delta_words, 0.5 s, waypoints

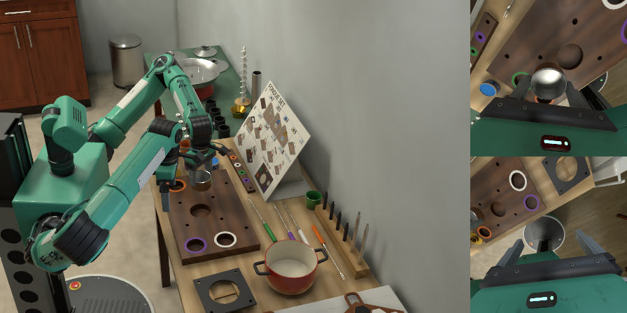R -172 1009 1221, 0 100 0, -4 0 -100, 110. L -100 1185 1529, 0 100 0, -62 0 -79, 71. Base. Camera 1309, 1 58 81, 100 -2 0

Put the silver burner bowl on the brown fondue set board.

R near 1 tipaway 0 L right 1 down 38 near 70 tipnear 1 cw 5 close 6
